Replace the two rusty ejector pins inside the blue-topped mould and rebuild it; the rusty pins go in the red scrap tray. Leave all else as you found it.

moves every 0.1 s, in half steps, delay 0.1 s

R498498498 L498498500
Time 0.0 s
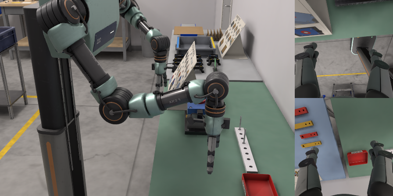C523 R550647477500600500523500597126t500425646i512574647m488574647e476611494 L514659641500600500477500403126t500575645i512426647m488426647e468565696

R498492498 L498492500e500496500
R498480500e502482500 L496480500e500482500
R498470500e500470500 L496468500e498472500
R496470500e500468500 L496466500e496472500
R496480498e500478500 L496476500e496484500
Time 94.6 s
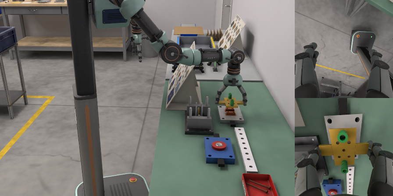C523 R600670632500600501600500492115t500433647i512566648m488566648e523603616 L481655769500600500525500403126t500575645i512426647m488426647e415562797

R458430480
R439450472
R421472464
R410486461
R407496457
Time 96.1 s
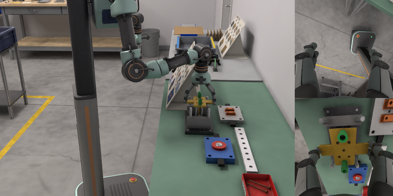C523 R559663614499600501600501491115t500433647i512566648m488566648e484616590 L481655769500600500525500403126t500575645i512426647m488426647e415562797

R497498497
hold
R498502499
R498508499499500502500
R498512499
R500512500
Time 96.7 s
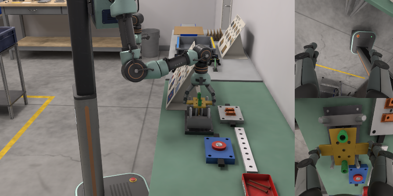C523 R559664614499600500600501491115t500433647i512566648m488566648e484616590 L481655769500600500525500403126t500575645i512426647m488426647e415562797

R498512500
R498514499
R498522499
R498530499
R498532499
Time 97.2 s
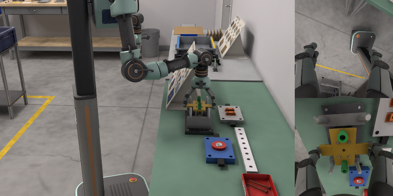C523 R559669614498600500600502491115t500433647i512566648m488566648e484616592 L481655769500600500525500403126t500575645i512426647m488426647e415562797

R498532499
R498530499
R500530498
R500530498
R500526498
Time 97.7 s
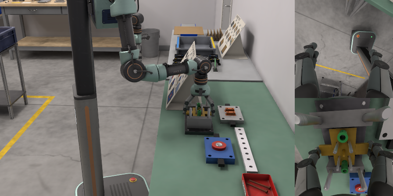C523 R559678614498600500600502491115t500433647i512566648m488566648e483617594 L481655769500600500525500403126t500575645i512426647m488426647e415562797

R498518499
R498512499t500512502i500490502m500491502
Rt500504501i500497501m500497501
Rt500499500i500501500m500501500
R498498499t500498500i500502500m500502500
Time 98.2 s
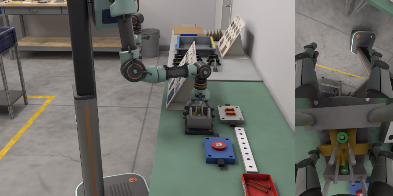C523 R559683614499600500600501491116t500433647i512566647m488566648e483617595 L481655769500600500525500403126t500575645i512426647m488426647e415562797

Rt500497500i500503500m500503500
Rt500496500i500504500m500503500
Rt500495500i500504500m500504500
R500496498t500497499
R500488498t500498499i500502499m500502499
R500476498
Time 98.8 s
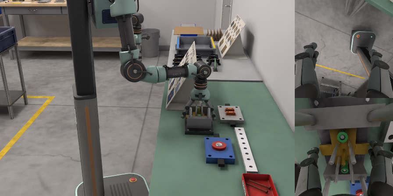C523 R559682614498600500600502491126t500426646i512573647m488573647e483617595 L481655769500600500525500403126t500575645i512426647m488426647e415562797

R498456499m500501499
R498436499i500501500
R500420498m500501500
R500416498
R502428500
